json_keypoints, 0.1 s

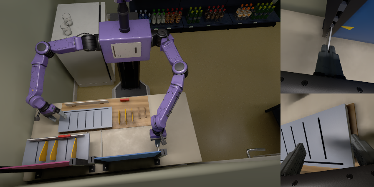R 485 -517 110, 34 40 -85, 0 -91 -42, 94. L 734 146 157, 46 0 -89, 0 -100 0, 3. Base. Camera 859 11 1205, -42 5 -90, 10 100 1
{"right": {"points": [444.4, -564.1, 212.2, 485.2, -465.2, 133.6, 485.2, -568.2, 85.9]}, "left": {"points": [677.9, 145.6, 262.8, 733.6, 134.4, 156.5, 733.7, 156.9, 156.6]}, "base": [0.0, 0.0, 0.000]}

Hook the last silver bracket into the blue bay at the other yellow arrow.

{"right": {"points": [444.0, -564.0, 212.5, 484.8, -464.8, 134.0, 484.8, -568.3, 86.1]}, "left": {"points": [677.4, 145.6, 255.1, 733.2, 135.7, 148.9, 733.2, 155.7, 148.9]}}
